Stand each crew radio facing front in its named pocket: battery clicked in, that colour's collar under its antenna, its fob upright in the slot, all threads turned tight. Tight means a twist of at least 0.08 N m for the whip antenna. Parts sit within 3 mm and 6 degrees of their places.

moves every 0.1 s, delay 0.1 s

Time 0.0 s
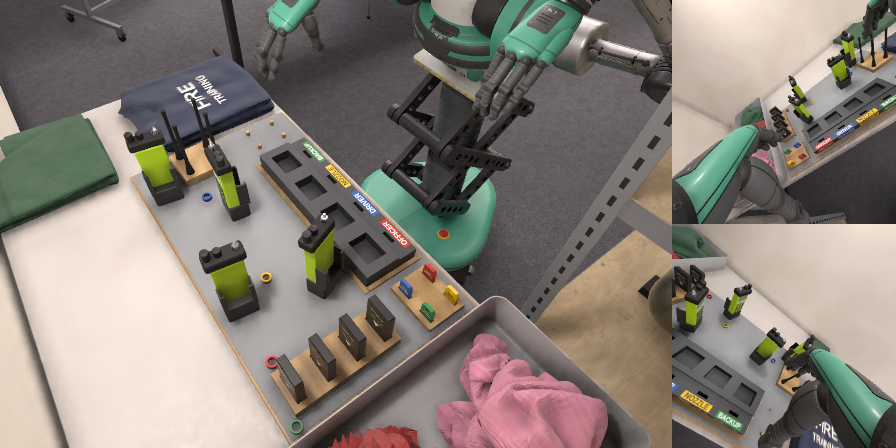C552 R478626442500600500421500439096t515488623i521606624m504606625r487607622l472604602e477613532 L565612397500600500580500560096t515512623i521394624m504394625r487393622l472396602e649618417

hold
L500496500
L500491500
L500488501
L500488501
L500491501
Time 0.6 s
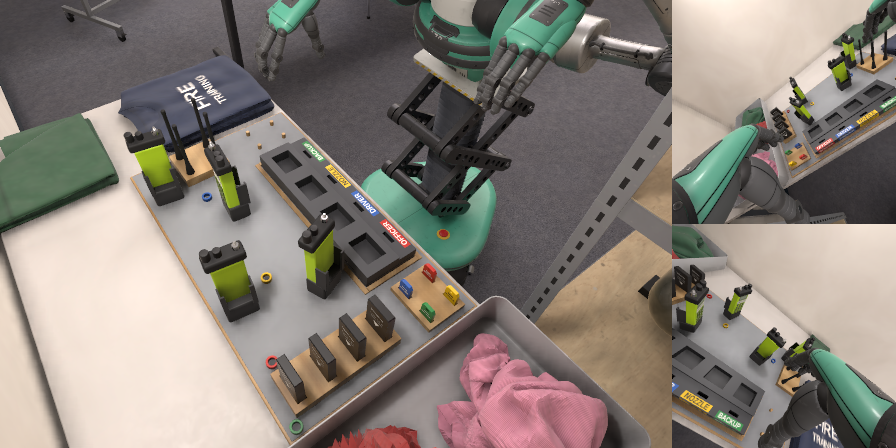C552 R478626442500600500421500439096t515488623i521606624m504606625r487607622l472604602e477613532 L565608397500600500580500560096t515512623i521394624m504394625r487393622l472396602e649613419

hold
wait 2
L500500500
L500500500
Re500498501 Le501500499
R500500500
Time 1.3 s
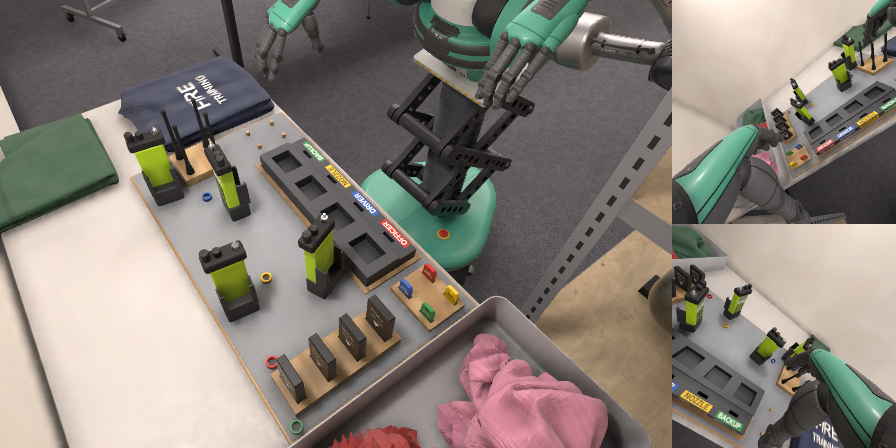C552 R478626441500600500421500439096t515488623i521606624m504606625r487607622l472604602e477613532 L565607397500600500580500560096t515512623i521394624m504394625r487393622l472396602e649612419

Re501495503 L500500500e502498499
R500502501e501495504 Le502499499
Re502492505 L500500500e502498499
Re502494504 Le502500498
Re502492504 Le502499498
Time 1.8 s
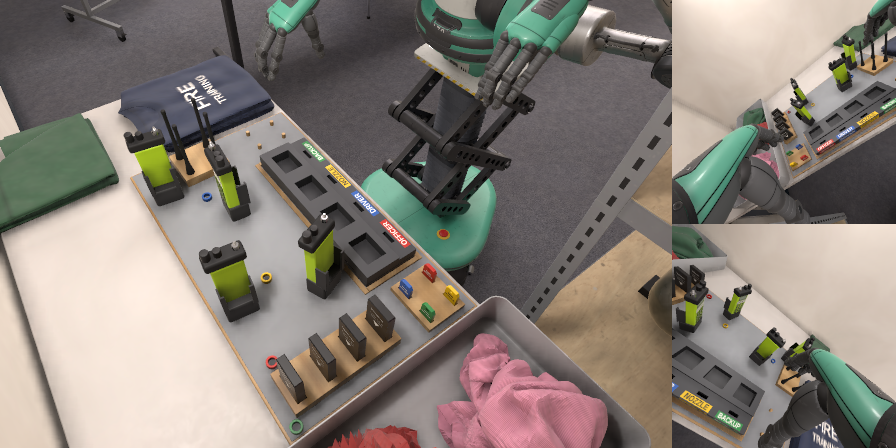C552 R478626442500600500421500439096t515488623i521606624m504606625r487607622l472604602e478610534 L565607397500600500580500560096t515512623i521394624m504394625r487393622l472396602e650611419

Re503491504 Le501499498
R500502500e503491504 L501501499e501500498
Re503488505 Le500500498
Re503489505 Le499502498
Re503488505 Le498503498
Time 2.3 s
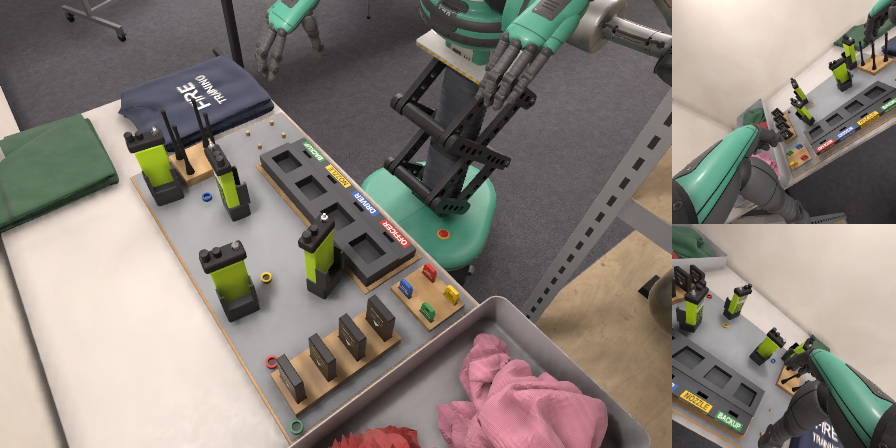C552 R478626441500600500421500439096t515488623i521606624m504606625r487607622l472604602e479604536 L565607397500600500580500560096t515512623i521394624m504394625r487393622l472396602e651611418

Re504487505 Le498503499
Re504487505 Le497504500
R500500501e504486505 Le497503501
Re504488505 Le497504502
Re504487504 L500501500e498503504
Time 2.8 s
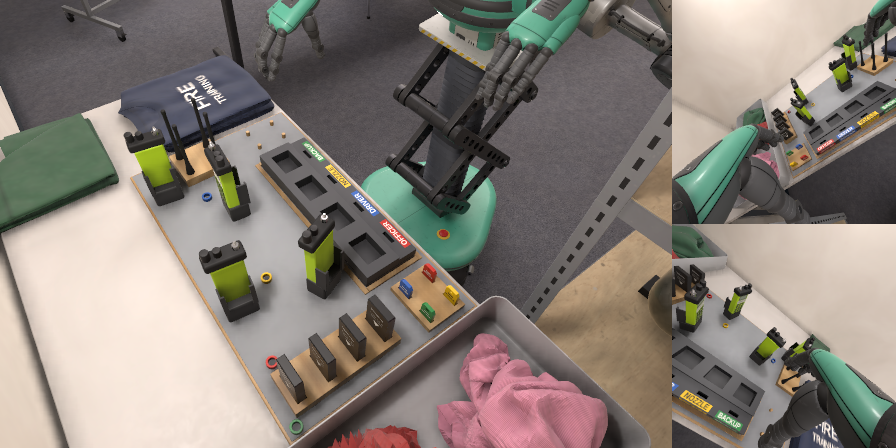C552 R478626442500600500421500439096t515488623i521606624m504606625r487607622l472604602e481598539 L565607397500600500580500560096t515512623i521394624m504394625r487393622l472396602e649613418

Re504485504 Le499501505
Re504487504 Le500500506
Re504487503 L501500500e501499507
R501499500e504486503 Le501497508
Re504486503 L500500500500499500500e502496508
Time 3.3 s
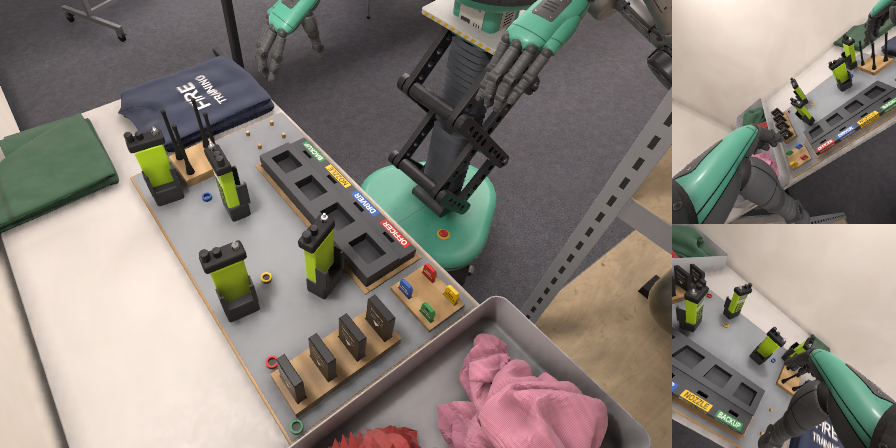C552 R478626441500600500421500439096t515488623i521606624m504606625r487607622l472604602e483590541 L565607397500600500580500560096t515512623i521394624m504394625r487393622l472396602e649612421

Re504487503 L500500500e502495509
Re504487502 Le503495510
Re504486502 Le504493510
Re504486502 L500500500e504493510
Re503487502 Le504492510
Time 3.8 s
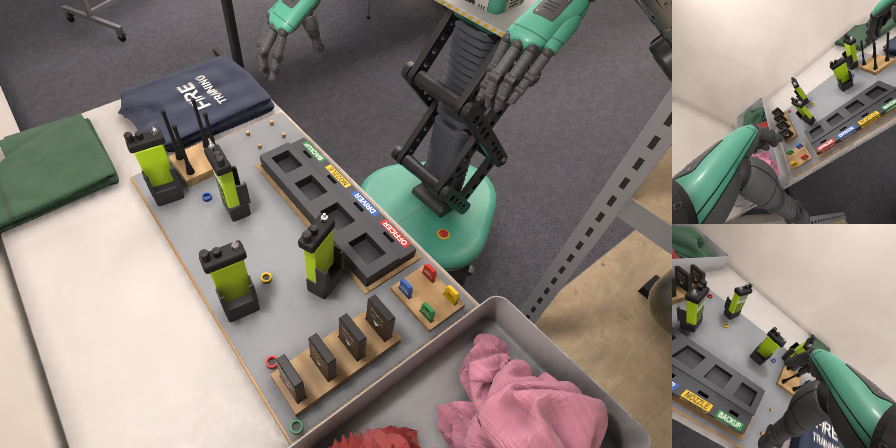C552 R478627442500600500421500439096t515488623i521606624m504606625r487607622l472604602e485583542 L565607397500600500580500561096t515512623i521394624m504394625r487393622l472396602e651609426

Re503487502 L500499500e504492510
Re503487501 Le504491510
R500499501e503487501 Le504491510
Re503488501 Le504490510
Re503488501 L501500500e504490510
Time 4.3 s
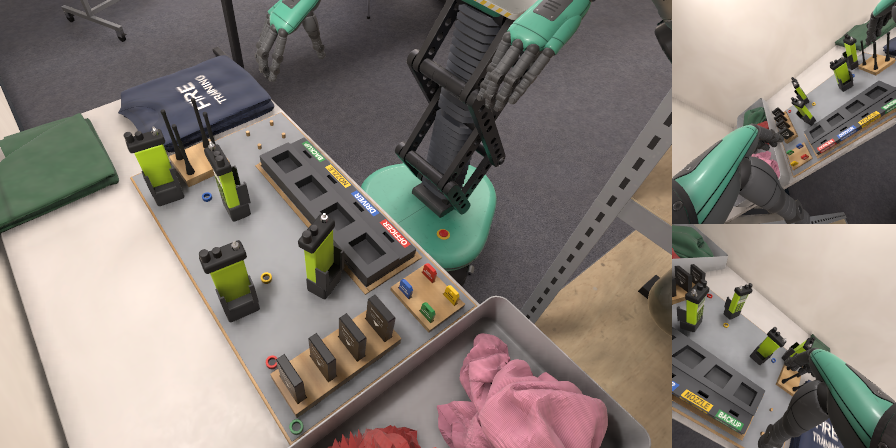C552 R478626442500600500421500439096t515488623i521606624m504606625r487607622l472604602e487576542 L565607397500600500580500560096t515512623i521394624m504394625r487393622l472396602e653604431

R500499500e503488500 Le504489510
Re503488500 Le504489510
Re503489500 Le504489509
Re502491500 L500500500e503490507
Re502493500 Le502492506
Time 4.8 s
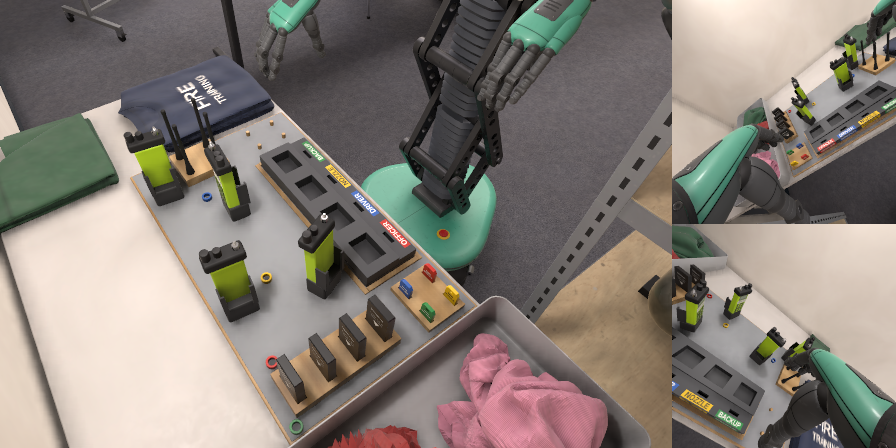C552 R478626442500600500421500439096t515488623i521606624m504606625r487607622l472604602e489571542 L565607397500600500580500560096t515512623i521394624m504394625r487393622l472396602e655599436

Re501494500 Le501494505
hold
Re501497500 L500499500e501496502
R500499500 Le501496502
hold
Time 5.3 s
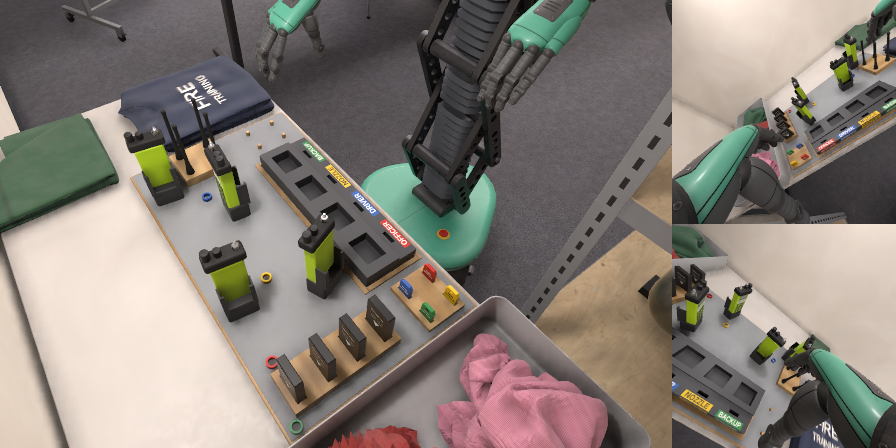C552 R478627442500600500421500439096t515488623i521606624m504606625r487607622l472604602e489568542 L565607397500600500580500560096t515512623i521394624m504394625r487393622l472396602e655597438

hold
hold
hold
hold
hold
hold
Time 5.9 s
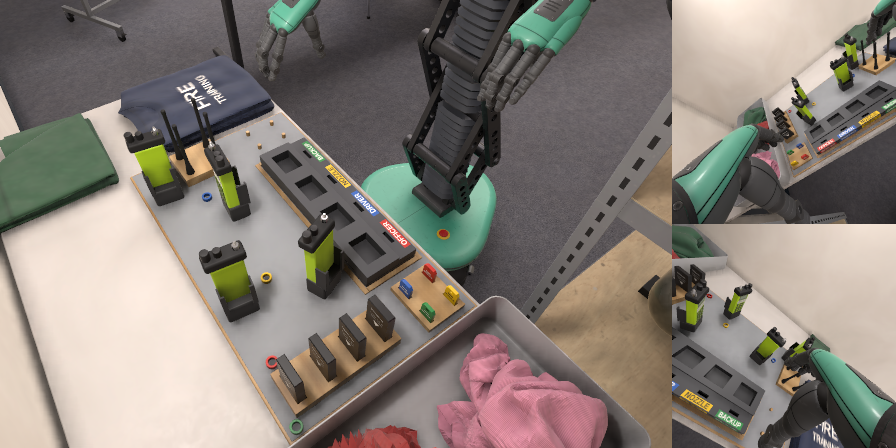C552 R478626442500600500421500439096t515488623i521606624m504606625r487607622l472604602e489568542 L565607397500600500580500560096t515512623i521394624m504394625r487393622l472396602e655596438

B503499500
B508497499
B515494499
B521492499
B526491498
B530489497
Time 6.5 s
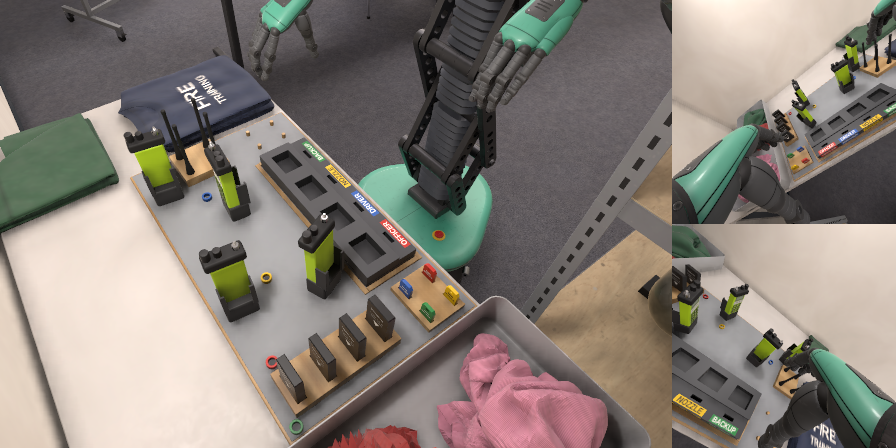C552 R471626440500600499420500439096t515488623i521606624m504606625r487607622l472604602e481568540 L559607395500600500580500560096t515512623i521394624m504394625r487393622l472396602e647596435

B534487497
B537486498
B540486498
B542485497
B543484497
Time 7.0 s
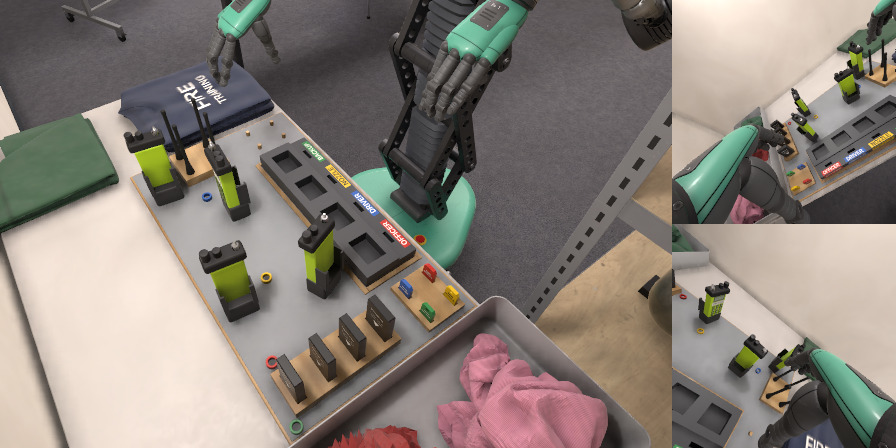C552 R451626435500600499420500440096t515488623i521606624m504606625r487607622l472604602e461568535 L538607390500600500580500559096t515512623i521394624m504394625r487393622l472396602e626596429

B543484497
B542484497
B541484497
B539485497
B536487497
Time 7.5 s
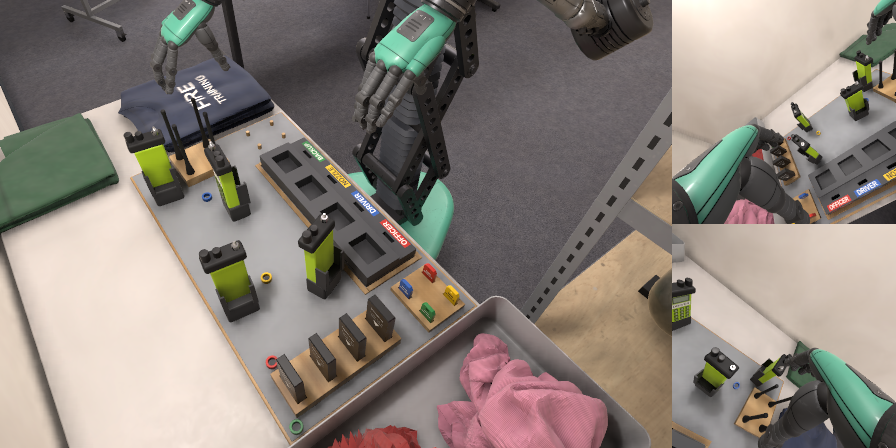C552 R427626430500600500419500441096t515488623i521606624m504606625r487607622l472604602e439568530 L513607383500600500581500558096t515512623i521394624m504394625r487393622l472396602e602596422

B532489497
B528490498
B523491499
B517493499
B511496499
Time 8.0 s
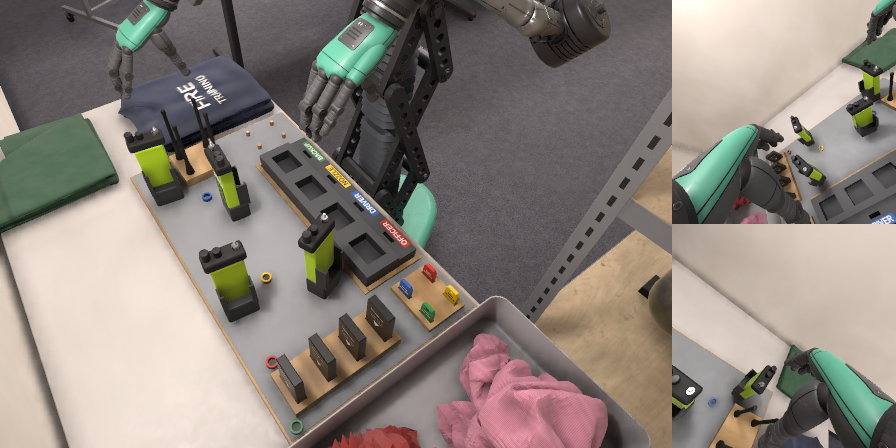C552 R411626426500600500419500442096t515488623i521606624m504606625r487607622l472604602e425568527 L497607379500600500582499558096t515512623i521394624m504394625r487393622l472396602e588596418

B506498499
hold
hold
hold
hold
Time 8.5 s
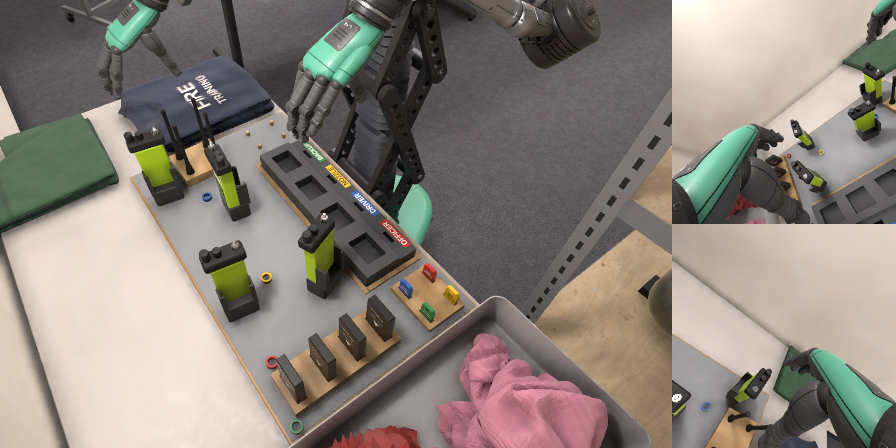C552 R409626426500600500419500442096t515488623i521606624m504606625r487607622l472604602e424568526 L495607379500600500582500558096t515512623i521394624m504394625r487393622l472396602e586596417

hold
L502505497499500500500t500499500i500501500m500501500r500501500l500501500
L508512493498501500500t500494501i500506501m500507500r500507500l500505503
L516524486497501500500t500489501i500511501m500512500r500512500l500508504
L523534479497501500500t500485501i500514501m500512500r500512500
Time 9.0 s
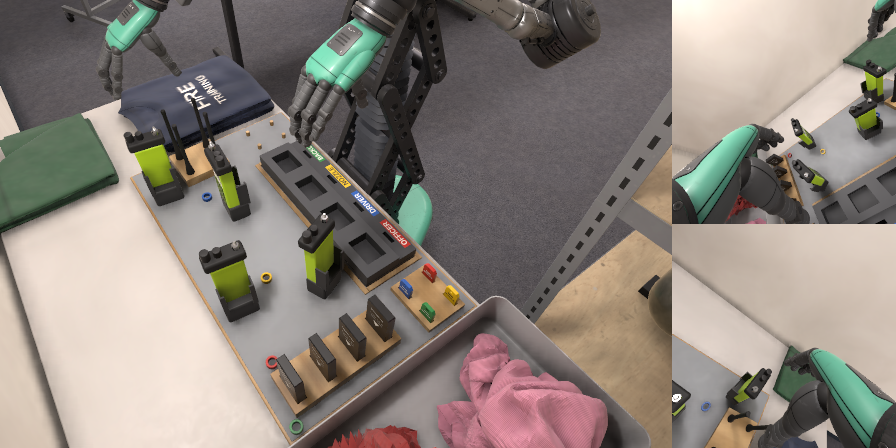C552 R409626426500600500419500442096t515488623i521606624m504606625r487607622l472604602e424568526 L496610377500600498582501557095t515508624i521399625m504398625r488398622l472399604e588599421

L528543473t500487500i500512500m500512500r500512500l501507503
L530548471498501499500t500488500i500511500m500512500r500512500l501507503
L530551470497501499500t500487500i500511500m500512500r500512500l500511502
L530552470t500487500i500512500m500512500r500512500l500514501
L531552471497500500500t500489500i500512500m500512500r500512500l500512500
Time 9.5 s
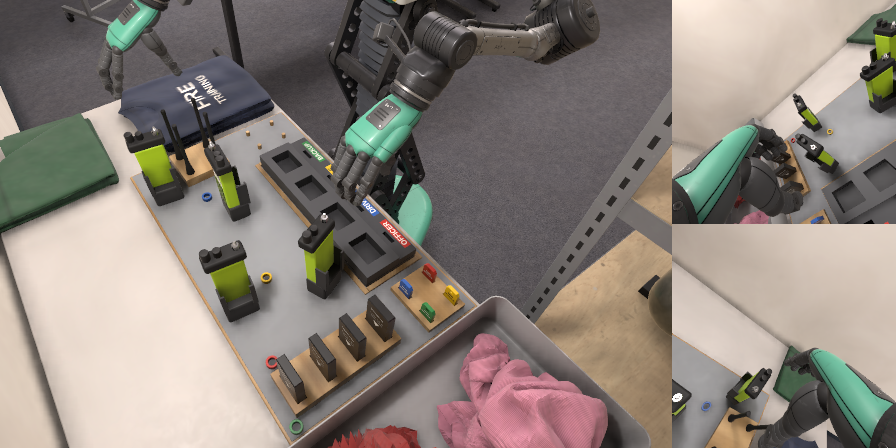C552 R409626426500600500419500442096t515488623i521606624m504606625r487607622l472604602e424568526 L511634363501600495583502555054t515487624i521419626m504418625r488418622l473414609e594604432

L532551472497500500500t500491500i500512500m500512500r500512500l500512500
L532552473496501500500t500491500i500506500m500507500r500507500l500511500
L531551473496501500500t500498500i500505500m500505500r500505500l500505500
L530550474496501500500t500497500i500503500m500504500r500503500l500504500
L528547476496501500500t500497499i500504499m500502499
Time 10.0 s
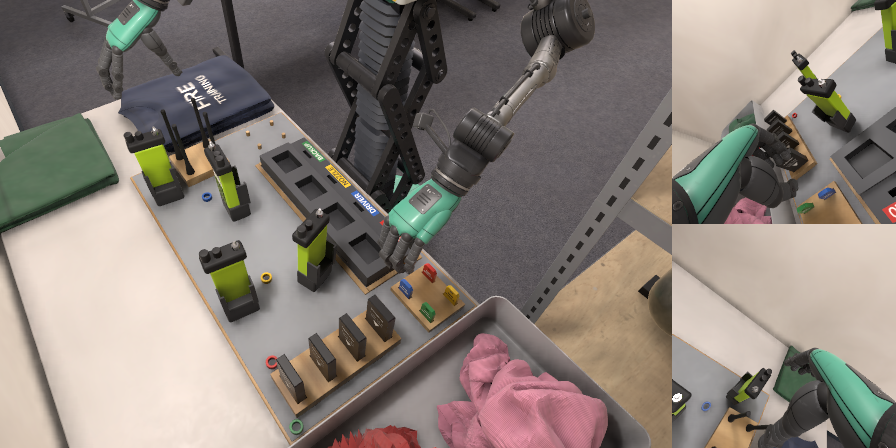C552 R409626426500600500419500442096t515488623i521606624m504606625r487607622l472604602e424568526 L528661349501599490584505554028t515475625i521432626m504432625r488432622l472430609e593606435

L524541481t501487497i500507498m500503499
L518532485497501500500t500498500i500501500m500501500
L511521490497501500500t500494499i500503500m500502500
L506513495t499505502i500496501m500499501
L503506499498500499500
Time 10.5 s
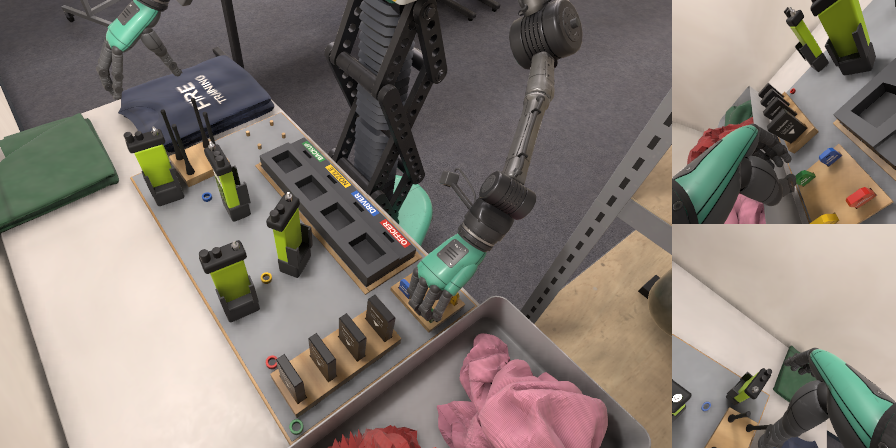C552 R409626426500600500419500442096t515488623i521606624m504606625r487607622l472604602e424568526 L538678341500599485585508552016t515467623i521438625m504435625r488433622l472432609e588608433

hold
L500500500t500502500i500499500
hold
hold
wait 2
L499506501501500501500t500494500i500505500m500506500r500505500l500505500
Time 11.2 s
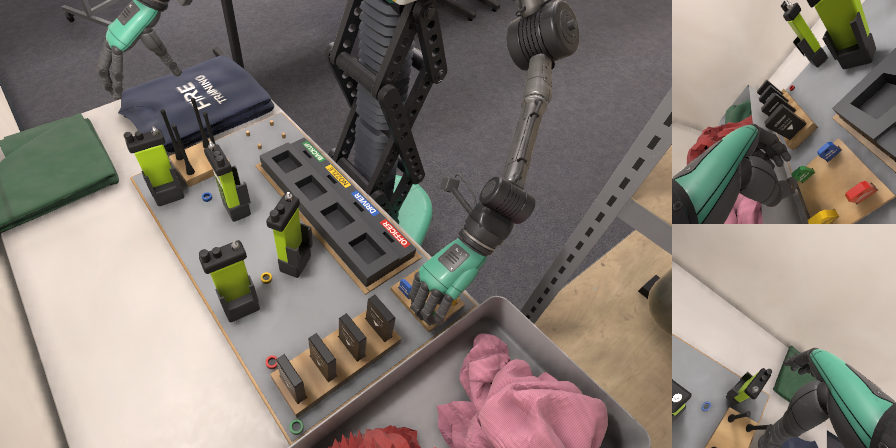C552 R409626426500600500419500442096t515488623i521606624m504606625r487607622l472604602e424568526 L538680340501599484585508552024t515472625i521434625m504434626r488433622l472432609e588608433

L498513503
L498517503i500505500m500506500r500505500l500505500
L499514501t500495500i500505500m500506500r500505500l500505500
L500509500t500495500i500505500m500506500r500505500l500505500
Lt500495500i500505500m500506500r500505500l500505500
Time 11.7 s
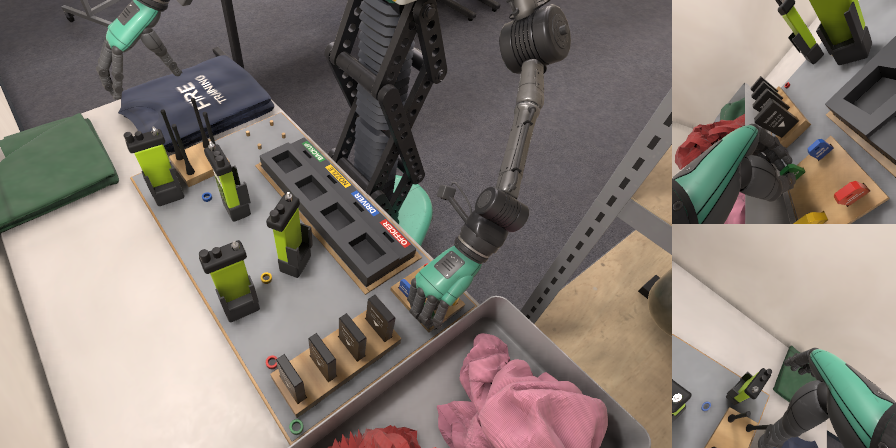C552 R409626426500600500419500442096t515488623i521606624m504606625r487607622l472604602e424568526 L537686341500599485585508552007t515464625i521442626m504444626r488441622l472440609e585610433

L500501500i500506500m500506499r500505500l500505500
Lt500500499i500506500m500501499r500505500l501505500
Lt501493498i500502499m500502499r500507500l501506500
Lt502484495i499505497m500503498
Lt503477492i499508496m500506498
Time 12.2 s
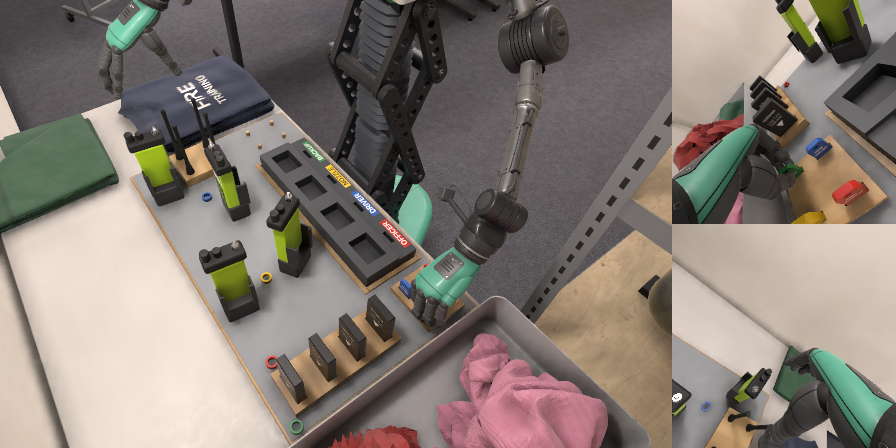C552 R409626426500600500419500442096t515488623i521606624m504606625r487607622l472604602e424568526 L537686341500599485585508552003t515463625i521445626m504446626r487450622l473448609e585610433

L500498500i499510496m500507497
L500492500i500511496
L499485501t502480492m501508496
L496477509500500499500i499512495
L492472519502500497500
